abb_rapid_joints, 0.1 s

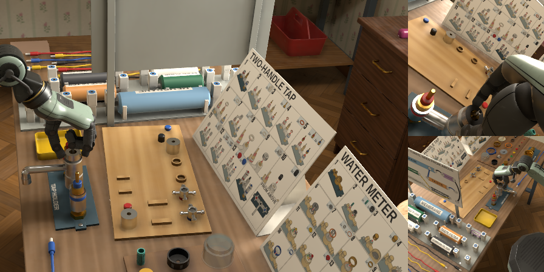R joints -21 -12 128 -6 -80 9, 457 140 133, 0 0 -100, 98 19 0, 20, tips 19 29 149, 20 83 150, 8 53 87, -13 48 80. Torso joints 757. Base. Camera 620 -978 929, 10 83 -55, 99 -6 9
MoveAbsJ [-20.7,-11.5,128.0,-6.1,-80.2,8.8], vmax, fine, tool0;
g_MoveTo 19.8;
Set_thumb [19.3,29.2,148.6];
Set_index [20.0,83.3,150.1];
Set_middle [8.4,52.8,86.6];
Set_ring [-13.3,48.3,79.6];
Set_torso [756.9];
Set_base [0.0,0.0,0.0];

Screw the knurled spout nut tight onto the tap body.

MoveAbsJ [-14.0,-10.6,127.4,7.0,-80.6,-10.8], vmax, fine, tool0;
g_MoveTo 20.1;
Set_thumb [18.5,29.8,148.6];
Set_index [19.9,83.0,150.0];
Set_middle [8.3,52.8,88.7];
Set_ring [-13.3,48.4,79.3];
Set_base [-0.2,0.0,0.0];
